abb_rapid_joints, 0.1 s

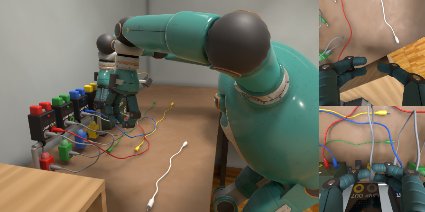R joints 128 28 -75 65 94 -93 -19, 579 56 139, 8 0 -100, 10 100 1, 3, tips 0 -11 129, 12 8 130, -12 10 130. L joints 139 99 -93 122 102 -91 7, 448 329 181, 12 10 -99, -73 69 -2, 19, tips 0 19 130, 12 -18 131, -12 -18 131. Torso joints 347. Base. Camera 278 916 414, 11 -95 -29, -99 -12 0
T_ROB_R: MoveAbsJ [127.7,27.8,-75.3,65.3,94.0,-92.9,-18.8], vmax, fine, tool0;
T_ROB_R: g_MoveTo 2.7;
T_ROB_R: Set_thumb [0.0,-10.9,128.7];
T_ROB_R: Set_index [11.5,7.9,129.9];
T_ROB_R: Set_middle [-11.5,9.9,130.2];
T_ROB_L: MoveAbsJ [138.7,99.4,-93.1,121.8,102.2,-91.1,6.8], vmax, fine, tool0;
T_ROB_L: g_MoveTo 19.5;
T_ROB_L: Set_thumb [0.0,19.0,129.7];
T_ROB_L: Set_index [11.5,-17.5,130.8];
T_ROB_L: Set_middle [-11.5,-17.6,130.8];
Set_torso [346.7];
Set_base [0.0,0.0,0.0];

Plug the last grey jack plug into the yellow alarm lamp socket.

T_ROB_R: MoveAbsJ [127.8,27.5,-75.3,63.8,94.0,-93.2,-20.1], vmax, fine, tool0;
T_ROB_R: g_MoveTo 0.0;
T_ROB_R: Set_thumb [0.0,3.3,119.3];
T_ROB_R: Set_index [11.5,-4.0,123.3];
T_ROB_R: Set_middle [-11.5,-2.9,122.9];
T_ROB_L: Set_thumb [0.0,19.4,130.1];
T_ROB_L: Set_index [11.5,-17.4,130.9];
T_ROB_L: Set_middle [-11.5,-18.1,131.0];
